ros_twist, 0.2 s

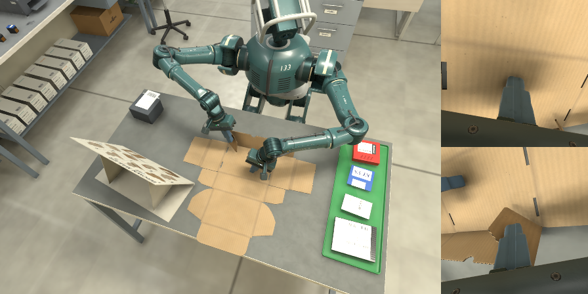R 413 -90 74, 9 38 -92, 2 -93 -38, 0. L 494 40 15, 2 -35 -94, 3 -94 35, 0. Base. Camera 1046 216 1059, -49 -28 -83, -37 93 -9

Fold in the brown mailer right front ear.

right_twist: {linear: {x: 0.016, y: -0.041, z: 0.140}, angular: {x: -0.12, y: -0.02, z: 0.02}}
right_gripper: {position: 0.000}
left_twist: {linear: {x: 0.000, y: 0.000, z: 0.000}, angular: {x: 0.00, y: 0.00, z: 0.00}}
left_gripper: {position: 0.000}
cmd_vel: {linear: {x: 0.000, y: 0.000}, angular: {z: 0.00}}
